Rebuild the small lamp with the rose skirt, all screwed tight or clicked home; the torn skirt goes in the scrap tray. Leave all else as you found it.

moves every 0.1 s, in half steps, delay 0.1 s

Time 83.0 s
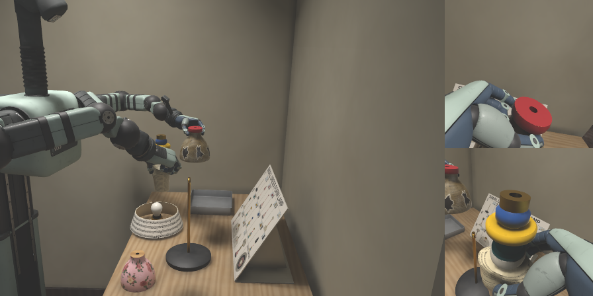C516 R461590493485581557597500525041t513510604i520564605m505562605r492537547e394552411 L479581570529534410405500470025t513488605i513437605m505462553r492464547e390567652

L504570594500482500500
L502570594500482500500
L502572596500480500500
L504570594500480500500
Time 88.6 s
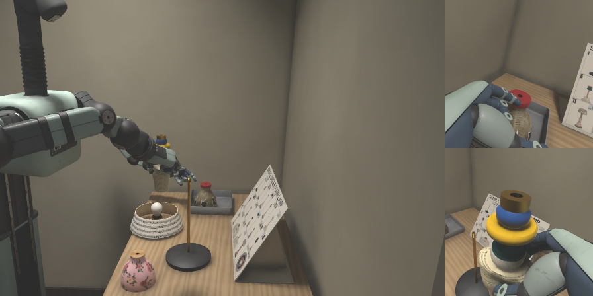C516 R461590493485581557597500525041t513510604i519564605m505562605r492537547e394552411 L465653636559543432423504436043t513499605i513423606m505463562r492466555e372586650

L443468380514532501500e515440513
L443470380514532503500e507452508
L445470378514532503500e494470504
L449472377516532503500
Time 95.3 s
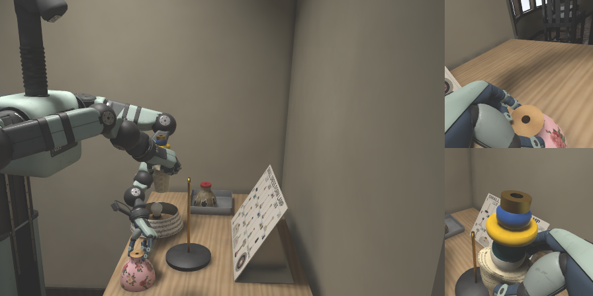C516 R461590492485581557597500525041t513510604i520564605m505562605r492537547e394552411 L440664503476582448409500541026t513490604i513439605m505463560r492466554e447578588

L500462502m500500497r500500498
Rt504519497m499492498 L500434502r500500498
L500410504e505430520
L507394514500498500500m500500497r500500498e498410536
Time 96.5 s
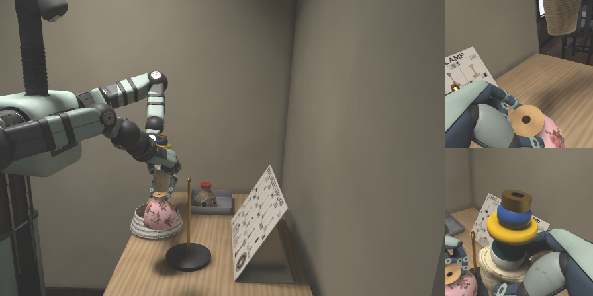C516 R461590493485581557597500525041t514510604i520564605m505562605r492537547e394553411 L455621527482582445405500531026t512490604i514440605m505462553r492465548e433540619

Rt500519497 L502378506502486500500e445422509
L500378500502486500500
L508380502500486498500
L535404514500486498500
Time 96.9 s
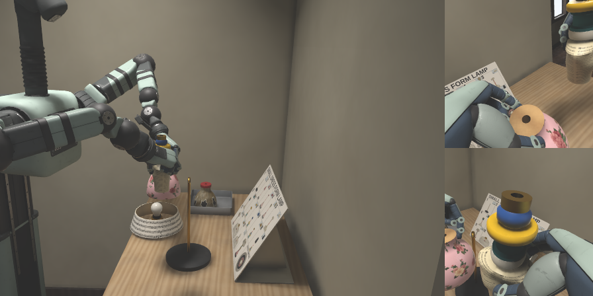C516 R461590492485581557597500525041t513510604i520564605m505562605r492537547e394553411 L457596530487582444402500521026t513490605i514440605m505462553r491464547e420524623

L565434526500486500500
L580470533500488500500
L578496531500490500500
L553516521
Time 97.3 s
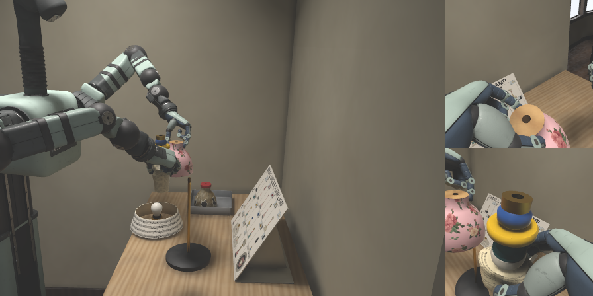C516 R461590492486581557597500525041t512510604i520564605m505562605r492537547e394553411 L469581535493582443401500511026t514490605i514440605m505462553r491464547e414519623

L523524511
L502516504
L496504502
hold
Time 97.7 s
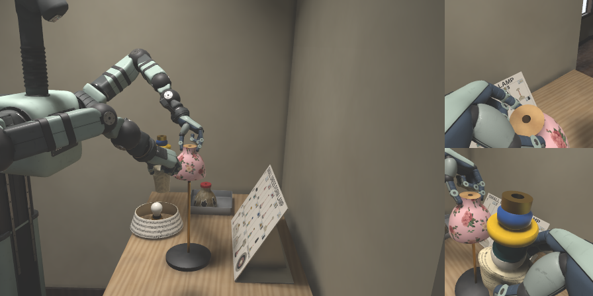C516 R461590493485581557597500525041t512510604i520564605m505562605r492537547e394553411 L477585538494582443400500509026t514490605i514440605m505462553r491464547e417522623

hold
hold
L498500502
Rt503519498m500492498 L498502504
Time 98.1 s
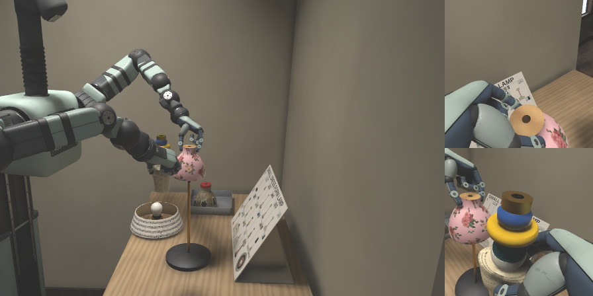C516 R461590493485581557597500525041t512510604i520564605m505562605r492537547e394553411 L477585538495582443400500509026t514490605i514440605m505462553r491464547e418522623

L498504504
L498506502
L498506502
L496506500
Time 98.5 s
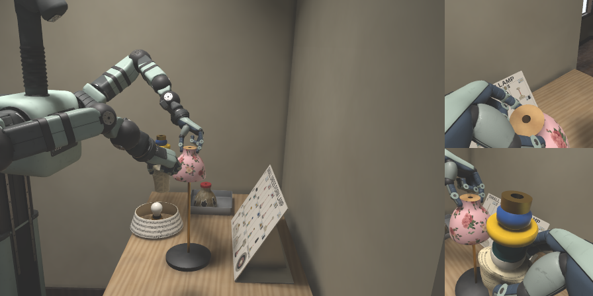C516 R461590493485581557597500525041t513510605i520564605m505562605r492537547e394553411 L477587538495582443400500509026t514490605i514440605m505462553r491464547e418522623

L496506500
L496506500
L498506502
L498506502
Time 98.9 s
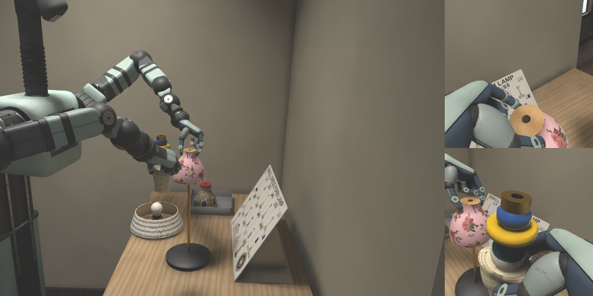C516 R461590493485581557597500525041t513510605i520564605m505562605r492537547e394553411 L477589538495582443400500509026t514490605i514440605m505462553r491464547e419523623

hold
L496500500
hold
hold
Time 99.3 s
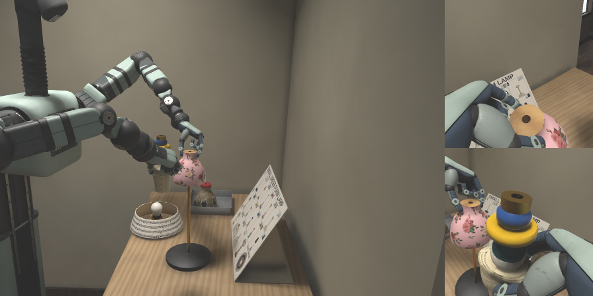C516 R461590493485581557597500525041t513510605i520564605m505562605r492537547e394553411 L477590539495582443400500509026t514490605i514440605m505462553r491464547e419524623

hold
hold
L498514500
L498534498502498500500
L496552498504500500500
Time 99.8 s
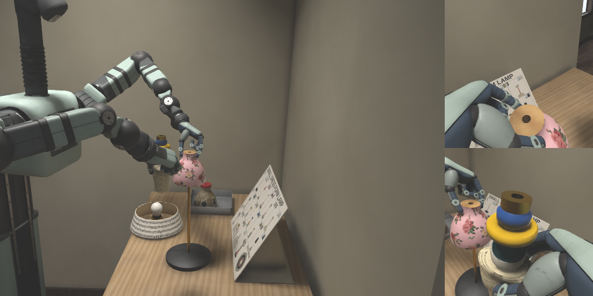C516 R461590493485581557597500525041t513510605i520564605m505562605r492537547e394553411 L477591538495582443400500509026t514490605i514440605m505462553r491464547e420524623

L496566498
L498582500502500500500
L498596502
L496602502e543566491
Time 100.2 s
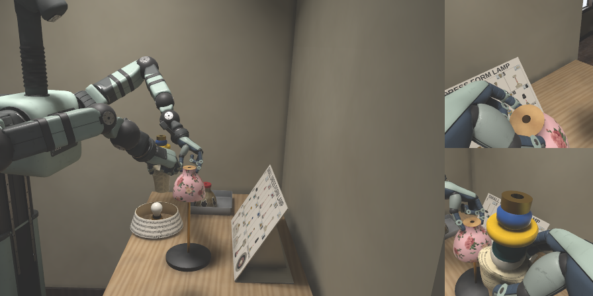C516 R461590492485581557597500525041t513510605i520564605m505562605r492537547e394553411 L477606538495583445400499509026t514490605i514440605m505462553r491464547e426530620

L496604502
L496602502
L496602502
Rt501519497 L496602502500500498500
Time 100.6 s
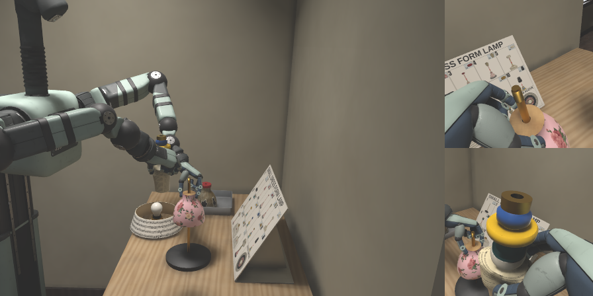C516 R461590493485581557597500525041t513510605i520564605m505562605r492537547e394553411 L477629538495583445400499509026t514490605i514440605m505462553r491464547e435544618

L498600500
L498584500
L496566502
L496544502
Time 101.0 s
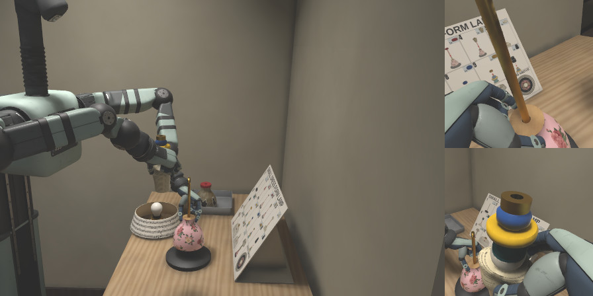C516 R461590493485581557597500525041t512510605i520564605m505562605r492537547e394553411 L478650538495584445400500509026t514490605i514440605m505462553r491464547e440559613

L498528502
L498512500
hold
hold
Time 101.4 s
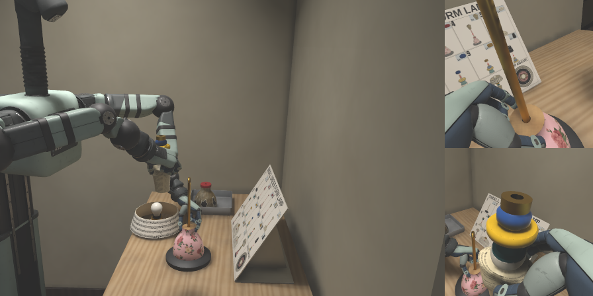C516 R461590493485581557597500525041t512510605i520564605m505562605r492537547e394553411 L477658538495583445400500509026t514490605i514440605m505462553r491464547e442565610

hold
Lt501488499i501511498
L498498502t499500500i500500501
L498496502t500501500i500499500
L498496504
L498496504t500501500i500500499
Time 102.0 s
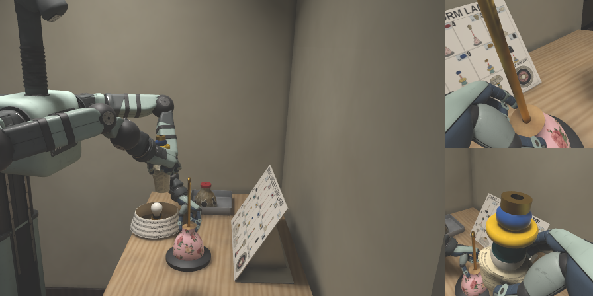C516 R461590492485581557597500525041t512510605i520564605m505562605r492537547e394553411 L477657538495583445400500509029t514492605i514438606m505462553r491464547e442564610

L498492504i500499500
L499484510t500505500i500495500
L499474518t500506500i500488500m500501504r500501504
L500456536498498500500t499508500i499486500m500500505e477470541
